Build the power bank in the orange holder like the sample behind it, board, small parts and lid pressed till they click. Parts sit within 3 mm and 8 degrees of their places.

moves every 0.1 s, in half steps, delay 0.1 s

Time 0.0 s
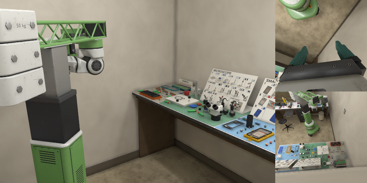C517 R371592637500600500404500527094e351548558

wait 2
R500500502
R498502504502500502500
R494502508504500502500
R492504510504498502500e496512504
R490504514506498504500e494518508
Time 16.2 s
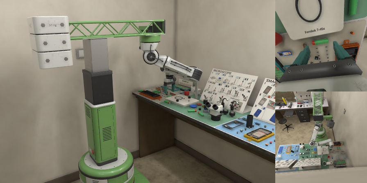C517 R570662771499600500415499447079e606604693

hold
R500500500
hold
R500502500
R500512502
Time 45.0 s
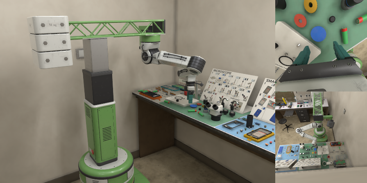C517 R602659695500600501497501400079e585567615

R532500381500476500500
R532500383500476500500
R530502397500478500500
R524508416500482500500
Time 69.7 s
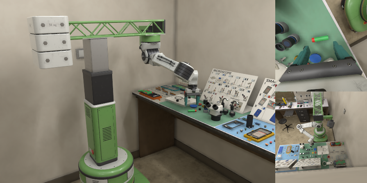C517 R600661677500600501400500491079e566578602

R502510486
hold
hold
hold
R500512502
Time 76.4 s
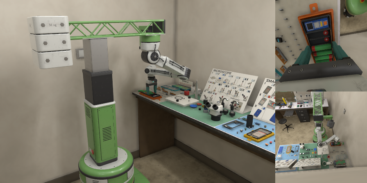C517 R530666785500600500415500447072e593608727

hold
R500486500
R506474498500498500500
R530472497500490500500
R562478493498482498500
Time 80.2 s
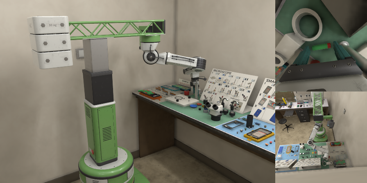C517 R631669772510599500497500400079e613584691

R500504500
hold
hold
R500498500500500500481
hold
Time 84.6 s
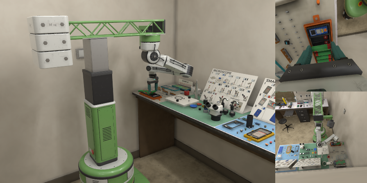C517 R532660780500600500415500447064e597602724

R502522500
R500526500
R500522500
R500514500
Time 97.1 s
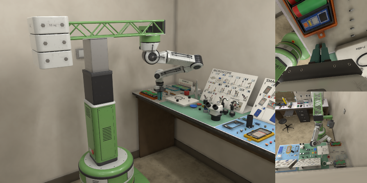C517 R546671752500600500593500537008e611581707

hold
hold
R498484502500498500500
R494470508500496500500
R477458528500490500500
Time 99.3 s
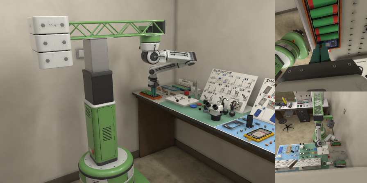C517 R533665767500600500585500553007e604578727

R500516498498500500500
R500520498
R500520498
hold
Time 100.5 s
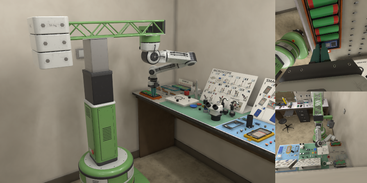C517 R533665767500600500585500553012e604578727

hold
hold
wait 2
R500488500
R504476502500504500500
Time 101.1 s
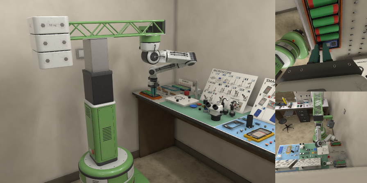C517 R533665767500600500585500553014e604578727

R518474512500520500500
R535478527500540500512
R559486541500566500500
R577492554500588500500
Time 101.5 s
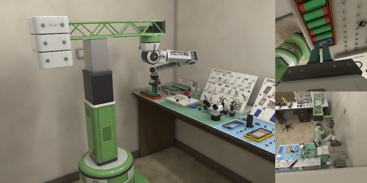C517 R539660771500600500594500534014e607576723

R587496560500600500500
R589496562500602500500e508510476
R589496562500602500500
R589496564500602498500
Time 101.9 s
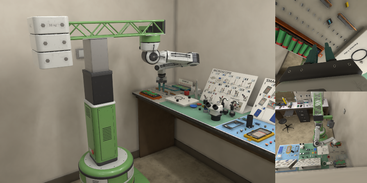C517 R558659784499600500592500462026e608578718

R587498562500600498500
R581498558502594498500e494514508
R569502547502580500500e494510510
R555508539500564500500
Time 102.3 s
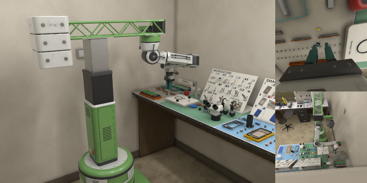C517 R576659796500600500544500410026e607582719

R537512525500542498500
R520512512500522498500
R508508506502510500500
hold
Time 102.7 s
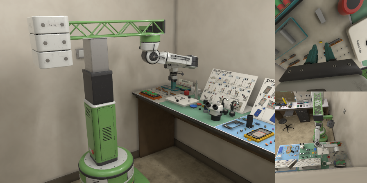C517 R583661801500600500518500402026e606584720

hold
hold
hold
R500512500
R500524498
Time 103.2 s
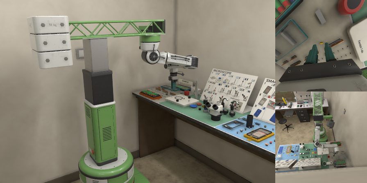C517 R583661801500600501517501401026e606585720

R500534498498502498500
R500534500
R498530500
R500520500
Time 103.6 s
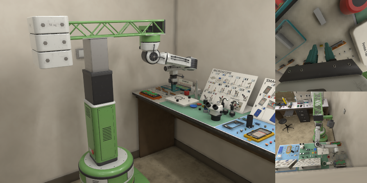C517 R583669801500600499516499401026e604589721

R500514500
R500510498
hold
hold
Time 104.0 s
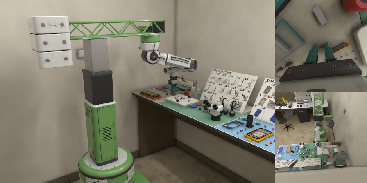C517 R583672801500600500516499401026e604590721

R500500500500500500474
hold
hold
R500498500
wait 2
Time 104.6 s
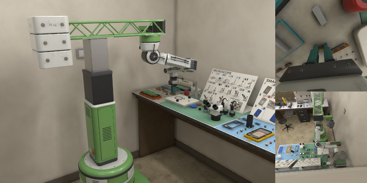C517 R583672801500600500516500401012e604590721

hold
hold
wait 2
R498484500
R494470496500498500500e508480496
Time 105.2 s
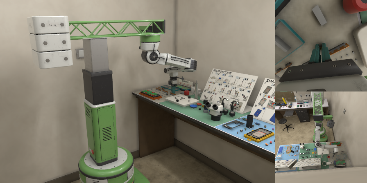C517 R583671801500600500516499401011e604590721

R474460481500494500500e512474490
R453460465500488502500e514478482
R429466451500482500500e512488478
R411478438500478500500e510494478
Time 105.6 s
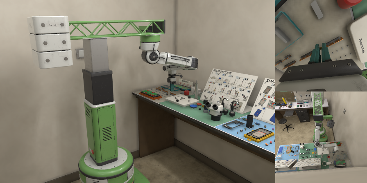C517 R576663796500600500522500403011e607586717

R403484434500476500500e506498486
R405488434498476502500e502502494
R405490432498476502500e498504502
R405492434500478500500
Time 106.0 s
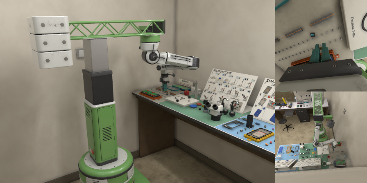C517 R555660782500600500539500408011e608586716

R417496442500480500500
R433502455498484500500
R455508469498488500500
R474510481
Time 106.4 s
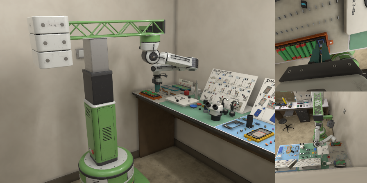C517 R539660771501600500551500414011e605589719

R490506492500498502500
R496502498
hold
hold
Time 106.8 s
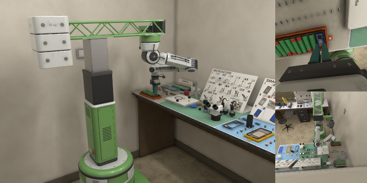C517 R537661769500600500553500415011e605590719

R502508502
R502516502
R500518500
R500516500
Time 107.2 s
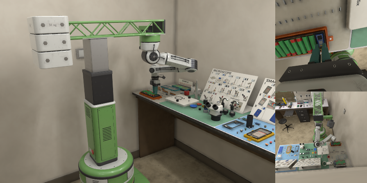C517 R537663769500600500553500415011e605591719

R500512500
R500508500
R500510500
R500512500
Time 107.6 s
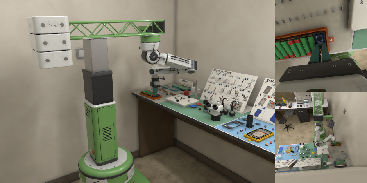C517 R537666769500600500553500415011e604592718

R500516500
R500522498
hold
R500522498
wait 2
R500526498
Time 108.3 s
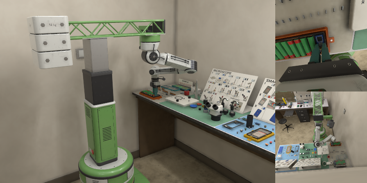C517 R537666769500600500553500415011e604593718

R500530498
hold
R500530498
hold
hold
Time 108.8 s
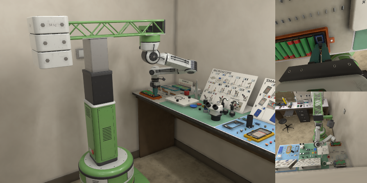C517 R537666769500600500553500415011e604593718

hold
R500518498
R500512498
R500506498
R500500498500500500510
R500500498500500500506
R500500500
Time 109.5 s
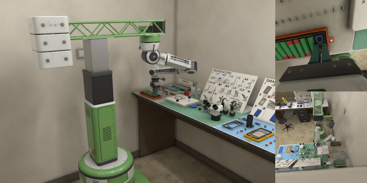C517 R537666769500600500553500415014e604593718

hold
R500496502
R500484500
R500472500
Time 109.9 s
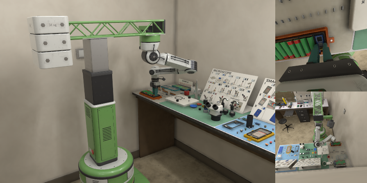C517 R537665769500600500553500415017e605592718

R500476500500510500500
R500486500500526500500
R500494498500552500500e496516494
R500498500500576500500
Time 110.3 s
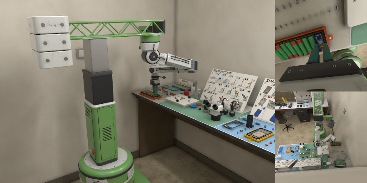C517 R537661769500600500535500406017e605593717

R500500500500592500500
R500500500498600500500
R500500500500602500500
R502500500500600498500
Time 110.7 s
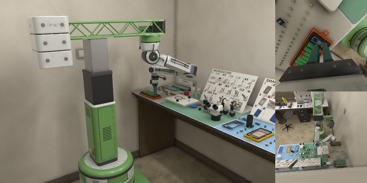C517 R537661769500600500464500407017e602604713

R500500500500592498500
R500500502500578500500e488524494
R500500500500556500500e504492502
R500500500500534500483
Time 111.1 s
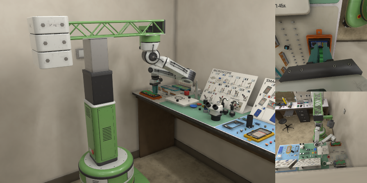C517 R537661770500600500419500441017e600609711

R500500500500516500500
hold
hold
R500500500500500500500
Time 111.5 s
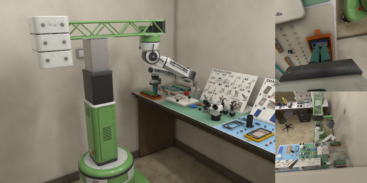C517 R537661770500600500415500447000e599609711

hold
hold
R498506498
R498512498
R500512500
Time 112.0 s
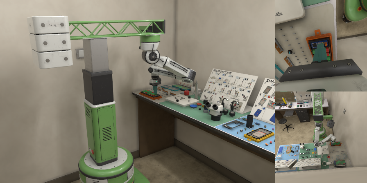C517 R537662769500600500415500447000e599610711

R500512500
R500512500
R500510500
R500512500
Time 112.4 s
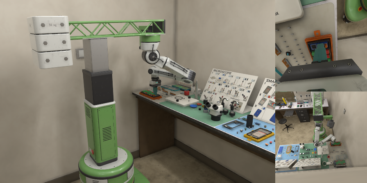C517 R537665769500600500415500447000e599611710

R500516500
R500520500
R500524500
hold
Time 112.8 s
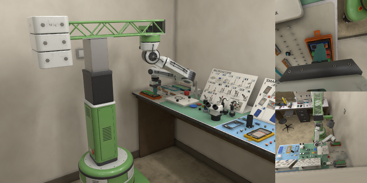C517 R537665770500600500415500447000e599611710

hold
hold
R500510498
R504500500
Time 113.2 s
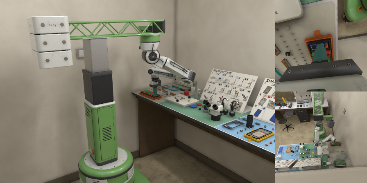C517 R537665770500600500415500447000e599611710

R516490512498506500500e506486506
R533482529494512502500
R557478547492520504500
R575480560490526506524
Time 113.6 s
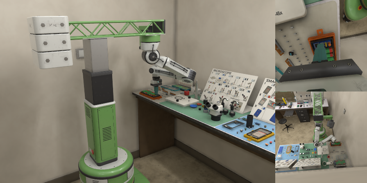C517 R542663774499600497412497452000e600608712

R583484568488530506500
R581490568488530508500
R571494559490524508500e499478528
R557500547492520506500e497482528
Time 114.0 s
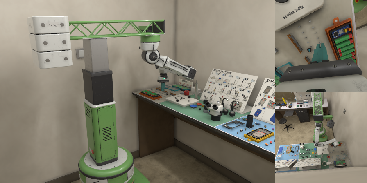C517 R559660788492599489405489472011e600603717

R535506531496514502500e496492518
R522512516498508500500
hold
R502502502
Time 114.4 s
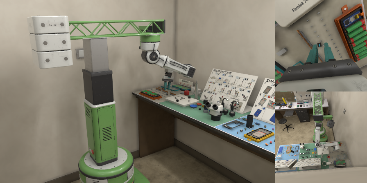C517 R567661793488598486403486481024e600602719

hold
R500500500
R500502500
R500512498500502500500
R500524496
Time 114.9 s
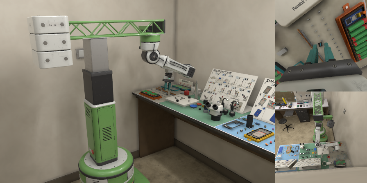C517 R567662793489598487403486482024e599603719

R500530494502502500500
R500532494502502500500
R500528498
R500522500
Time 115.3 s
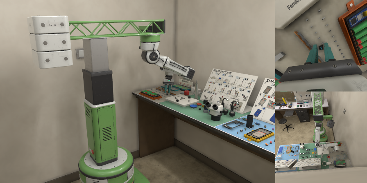C517 R567669793488599487402486483024e598606718

R498514500
R500510500
hold
hold
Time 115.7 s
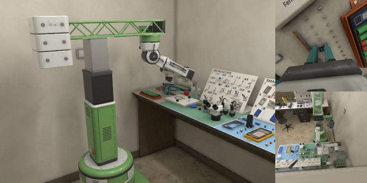C517 R567671793488598487402486483024e598608718

R500500500500500500476
hold
hold
hold
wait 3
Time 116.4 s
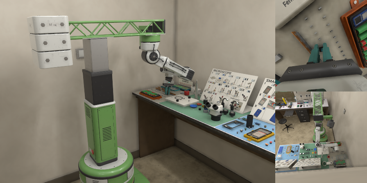C517 R567671793488598487402486483015e598608718

hold
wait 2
R498488498
R494476494500498498500
R476468478500488496500e512484492
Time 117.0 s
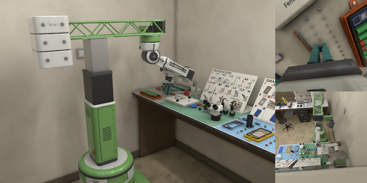C517 R566669792489599488402487482014e598607717

R455464457502478494500e514486486
R435464437502470490500e514488484
R426466426504464488500e510488490
R427474430504464488500e514470502
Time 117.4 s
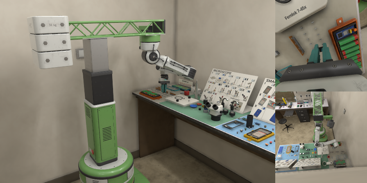C517 R554661780499599489408494462014e601604714

R441484441504470490500e512464512
R459498459502480494500e506482508
R476508478500490498500
R490508492500496500500
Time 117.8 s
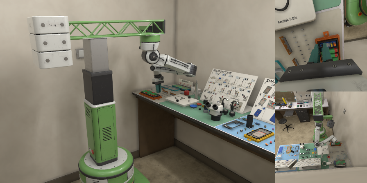C517 R544660771505599491415500448014e602600716

R496502498500498500500
hold
hold
R500506502
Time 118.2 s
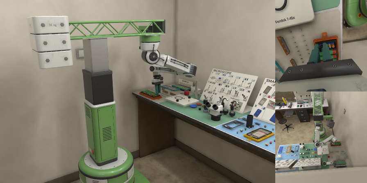C517 R544661771505599491415500447014e602600716

R500514502
R500518500
R500516500
R500512500
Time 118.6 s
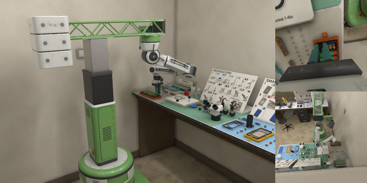C517 R544664771505599491415500447014e602602716

R500510500
R500510500
R500512500
R500518500
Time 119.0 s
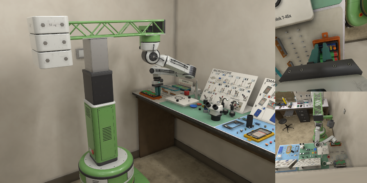C517 R544665771505599491415500447014e601602715

R500522500
R500520498
hold
hold
R500514498
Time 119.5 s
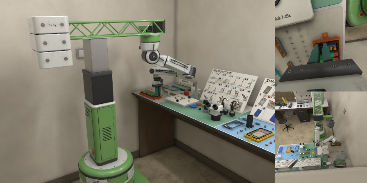C517 R544666771505600492415500447015e601603715

R500508498
R500502500
R500498500500500500510
R500498500500500500506
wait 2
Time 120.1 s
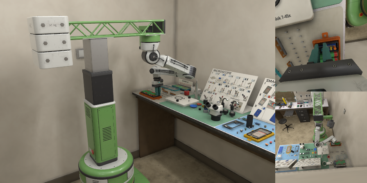C517 R544666771505599491415500447019e601603715

hold
hold
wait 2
R500482498
R506466494
